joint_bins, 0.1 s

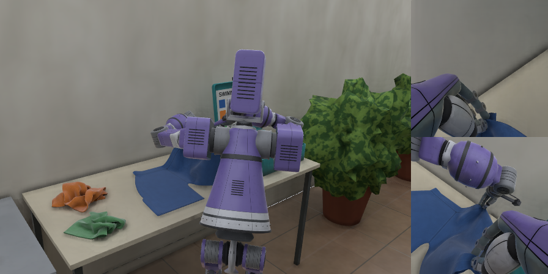R joints 112 11 -72 115 63 -84 53, 399 139 273, 0 2 -100, 66 75 1, 0, tips 17 44 122, 22 59 125, 5 60 125, -12 55 122. L joints 91 50 -59 79 36 -84 71, 628 401 143, 1 1 -100, -66 -75 -2, 0, tips 17 -45 122, 25 -58 126, 4 -54 124, -12 -50 122. Torso joints 427. Base. Camera -1378 -66 922, 93 15 -33, 16 -99 3

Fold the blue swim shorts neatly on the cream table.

128 129 128 128 128 128 128 0 128 128 128 128 128 128 128 128 128 128 128 128 128 128 128 128 128 128 128 0 128 128 128 128 128 128 128 128 128 128 128 128 128 120 135 128
